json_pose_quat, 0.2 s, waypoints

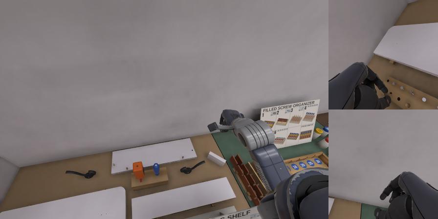R 434 -341 1219, 25 -8 -97, 91 -33 26, 9, tips 15 30 125, 15 64 125, 6 44 74, -10 40 66, -21 40 59. L 103 521 954, -1 0 -100, -50 -87 0, 0, tips 15 -36 124, 16 -56 125, 6 -44 70, -10 -41 62, -22 -40 56. Base. Camera 111 -17 1707, 69 -14 -71, -20 -98 0
{"right": {"position": [0.434, -0.341, 1.219], "rotation": [0.106, 0.812, 0.569, 0.077], "gripper": 0.009, "thumb": [0.015, 0.030, 0.125], "index": [0.015, 0.064, 0.125], "middle": [0.006, 0.044, 0.074], "ring": [-0.010, 0.040, 0.066], "little": [-0.021, 0.040, 0.059]}, "left": {"position": [0.103, 0.521, 0.954], "rotation": [0.001, 0.966, -0.258, -0.003], "gripper": 0.000, "thumb": [0.015, -0.036, 0.124], "index": [0.016, -0.056, 0.125], "middle": [0.006, -0.044, 0.070], "ring": [-0.010, -0.041, 0.062], "little": [-0.022, -0.040, 0.056]}, "base": [0.000, 0.000, 0.000]}

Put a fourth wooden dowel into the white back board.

{"right": {"position": [0.433, -0.341, 1.219], "ring": [-0.010, 0.040, 0.065]}, "left": {"position": [0.109, 0.517, 0.959], "rotation": [0.000, 0.965, -0.262, 0.001], "thumb": [0.015, -0.038, 0.123], "index": [0.017, -0.054, 0.125], "ring": [-0.010, -0.040, 0.062], "little": [-0.021, -0.040, 0.056]}}
